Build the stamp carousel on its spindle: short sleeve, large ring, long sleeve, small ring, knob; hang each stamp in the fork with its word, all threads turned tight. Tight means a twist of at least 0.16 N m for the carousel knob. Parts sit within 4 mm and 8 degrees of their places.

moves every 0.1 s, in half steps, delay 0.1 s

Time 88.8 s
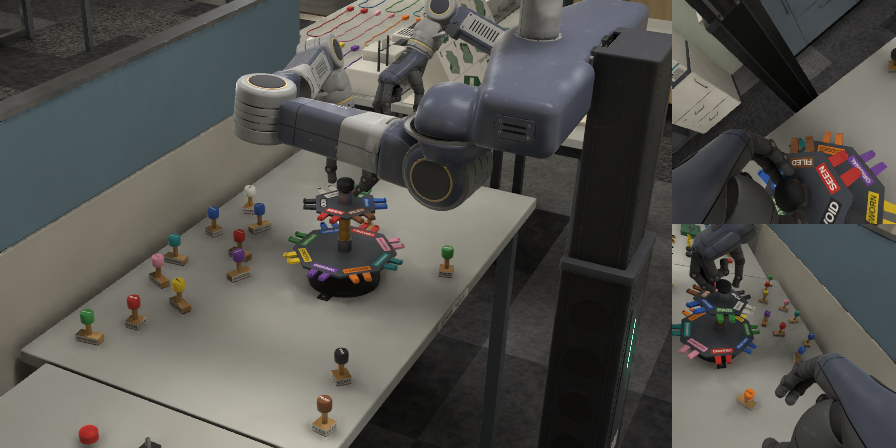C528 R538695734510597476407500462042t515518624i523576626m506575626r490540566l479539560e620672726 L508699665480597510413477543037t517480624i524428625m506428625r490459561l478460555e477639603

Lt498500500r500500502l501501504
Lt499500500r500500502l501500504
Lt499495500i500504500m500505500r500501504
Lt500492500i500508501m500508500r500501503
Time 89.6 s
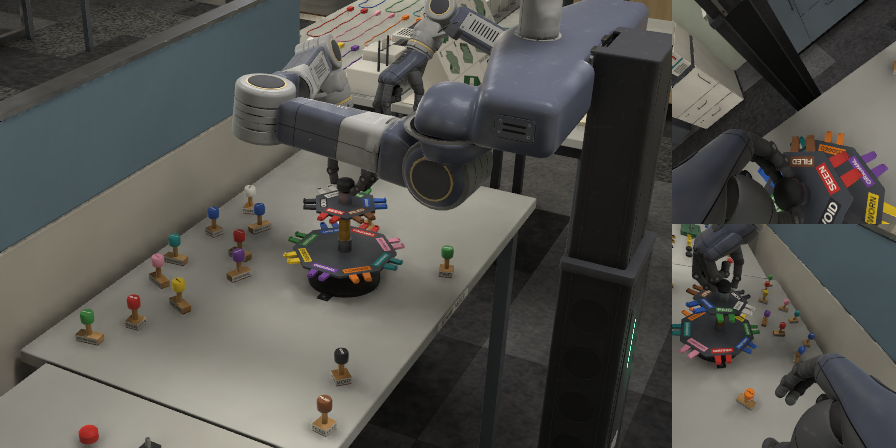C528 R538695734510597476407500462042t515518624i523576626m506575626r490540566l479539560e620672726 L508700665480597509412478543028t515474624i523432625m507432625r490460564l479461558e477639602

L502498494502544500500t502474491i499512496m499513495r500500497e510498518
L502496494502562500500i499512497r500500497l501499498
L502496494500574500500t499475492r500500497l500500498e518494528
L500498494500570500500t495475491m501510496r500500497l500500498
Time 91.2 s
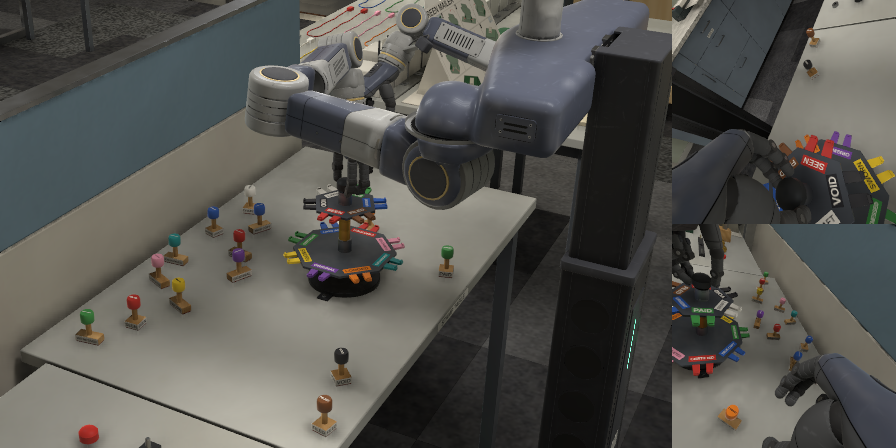C528 R518703730510597477408500462041t515519624i523575626m506574626r490540566l479539560e606673730 L508699665491597520459478589034t522478625i524426625m505432624r491460557l478459552e481639609

R398540475 L500476498t495507499i500497500m501489500r499501504l500500503e504480502
R398542475 L500458496500498500500t495504500m501494501l500501503e506462500
R398542475502500502500 L494456492500490500500t496500500r500500505e502458490
R396540475504500502500 L484468488498482500500l501502503e498472486
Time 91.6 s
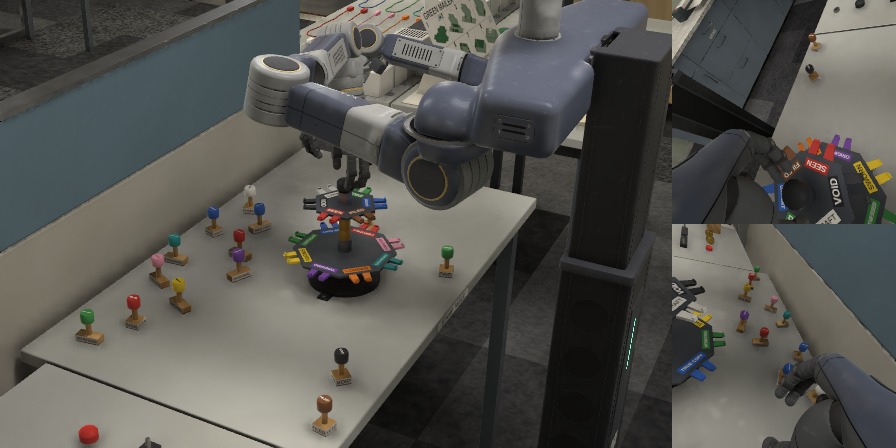C528 R495713725510597478408500461041t515519624i523575626m506574626r490540566l479539560e587674731 L508692664490597520457478587047t517484624i524423625m506422625r490460562l478460555e481632608

R394540475 L470488482498470502500r500499503l501501503e488490476
R396540477 L460506478498460502500r500500502e480504468
R402538477504500504500 L452514474496452500500r500500501l500500502e476512460
R412534479 L448516470496448500500e476512458
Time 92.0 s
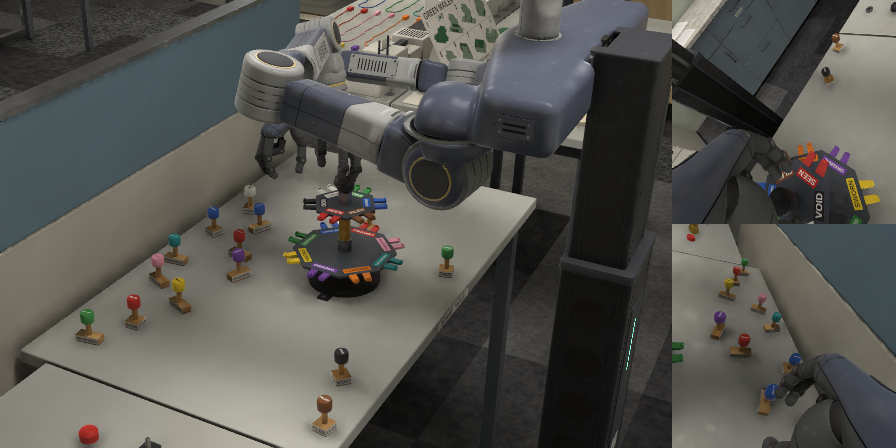C528 R475721721510597479408501461041t515519624i523575626m506574626r490540566l479539560e571674728 L500692661485598515438479575046t515484624i524423625m506423625r490460566l479461558e479631603

R434524484 L448518470496446500500e478510456
R458514488502502502500 L448518470496446498500e480510456
R482506494 L448516472496446498500
L446516472496446498500
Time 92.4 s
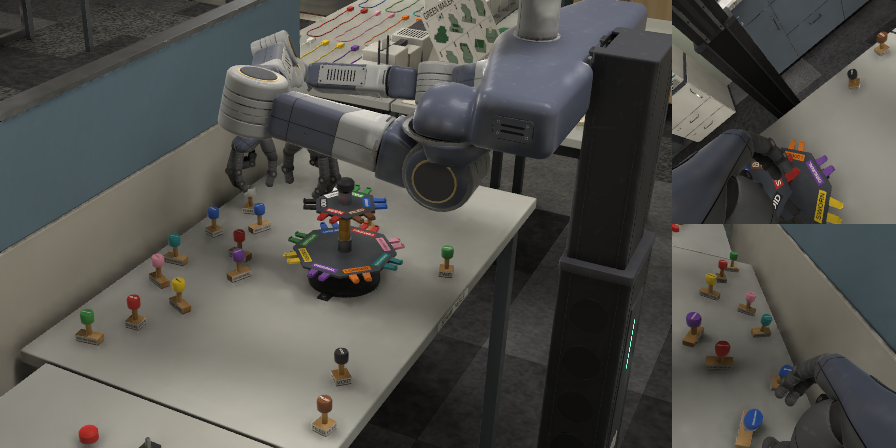C528 R462726718508598481408500461041t515519624i523575626m506574626r490540566l479539560e556673722 L488696654482598505412482544046t515484624i524423625m506423625r490460566l478461559e474633594

L446516472496446498500
L446518472498446498500e488508454
L444518470498446498500e488516456
L444516470498448498500
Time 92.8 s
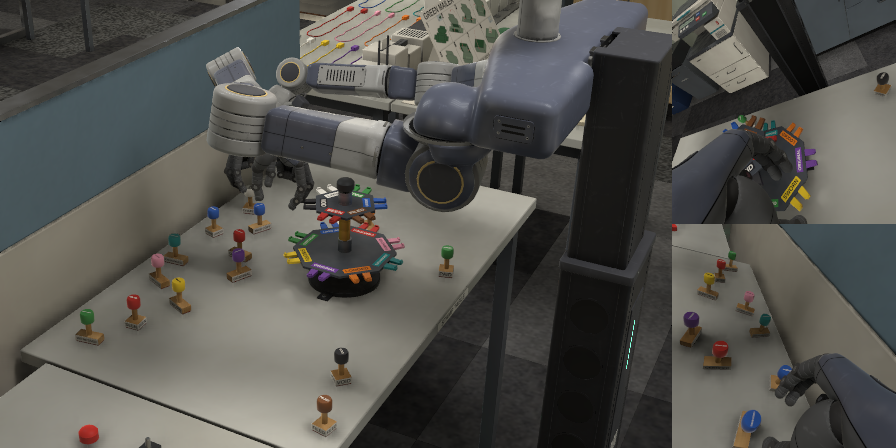C528 R462726719508598481408500462041t515519624i523575626m506574626r490540566l479539560e555673722 L476700648484599495401484505046t515484624i524423625m506423625r490460566l478461559e471636583

L444516470498448498500
L444516472498446496500
L444518472498446496500e496516464
L444518470498446496500e498510464
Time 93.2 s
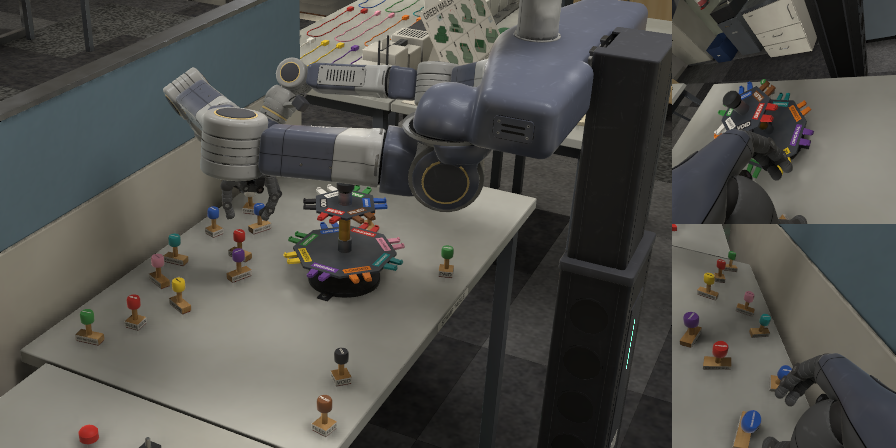C528 R462726719508598481408500462041t515519624i523575626m506574626r490540566l479539560e555673722 L463704642491599488407487465046t515484624i524423625m506423625r490460566l478461559e469641573

L444516470498446496500e500514462
L444516470500446498500e500514462
L444516470500448498500e502514464
L446518468500448496500e502514468
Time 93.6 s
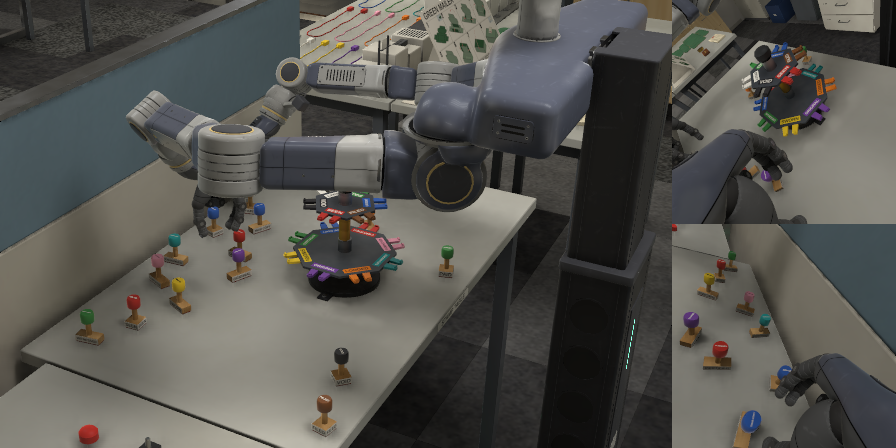C528 R462726719508598481408500462041t515519624i523575626m506574626r490540566l479539560e555673722 L450708635499599485429489430046t515484624i524423625m506423625r490460566l478461559e468643564

L444518468502446496500e502514468
L444516470502446496500e506514466
L446516470502446498500e504514470
L446518470502446498500e506512470
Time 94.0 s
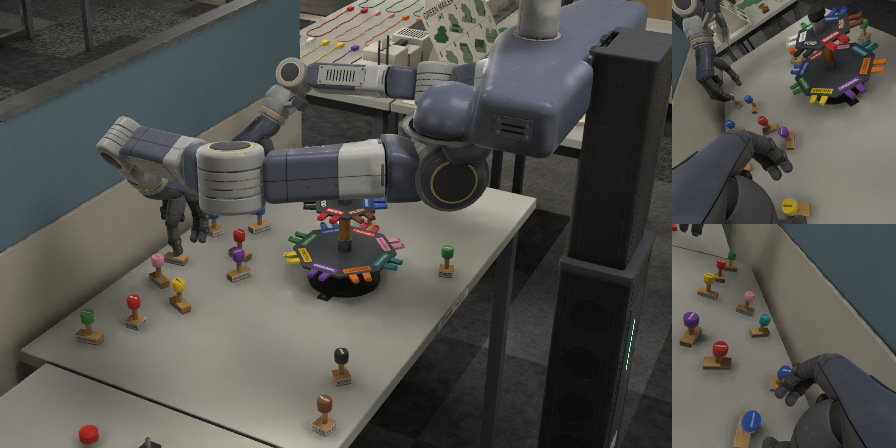C528 R461726718508598481408500462041t515519624i523575626m506574626r490540566l479539560e555673722 L437713628510599488468492406046t515484624i524423625m506423625r490460566l478461559e470646553

L444516468502448498500e508512472
L444516468502448498500e506510478
L446516468504446498500
L446518468504446498500
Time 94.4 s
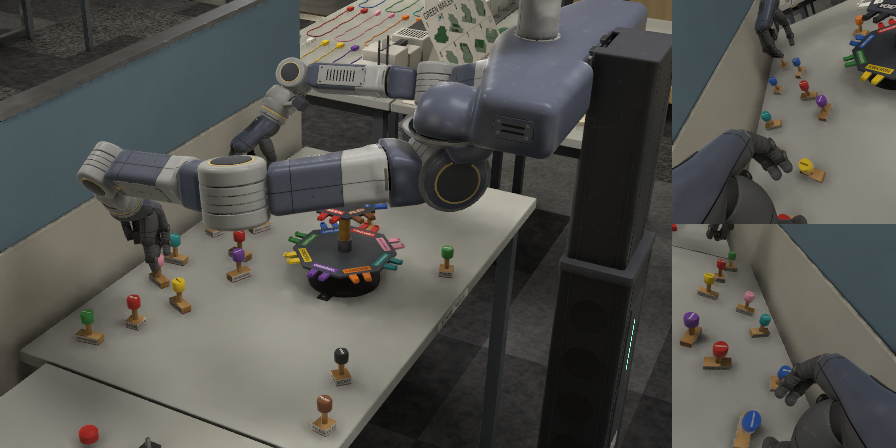C528 R461726719508598481408500462041t515519624i523575626m506574626r490540566l479539560e555673722 L426716622515599494503493400046t515484624i524423625m506423625r490460566l478461559e471648549

L446518468504446498500
L446516468504446500500e504506484
L448516470504448500500e504502488
L448514470504448500500e504498492
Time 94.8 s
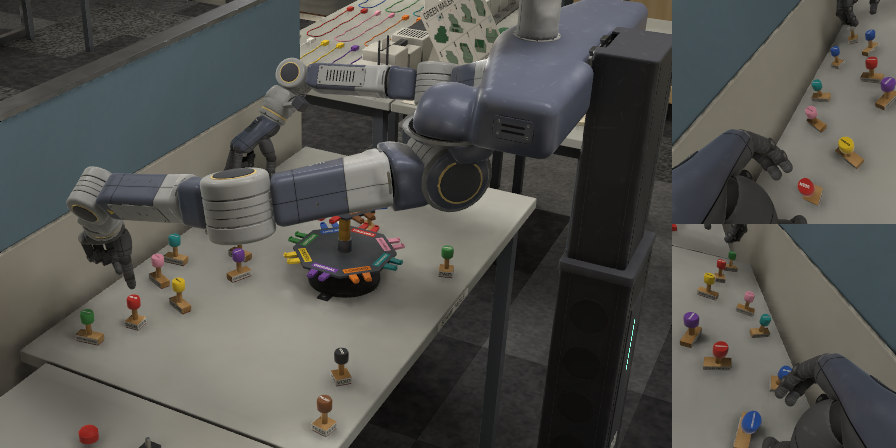C528 R461727718508598481408500462041t515519624i523575626m506574626r490540566l479539560e555673722 L413720615518598504543496410046t515484624i524423625m506423625r490460566l478461559e473650543

L448516468504446500500
L448518468504446500500
L452516470504450502500
L456512474502454502500
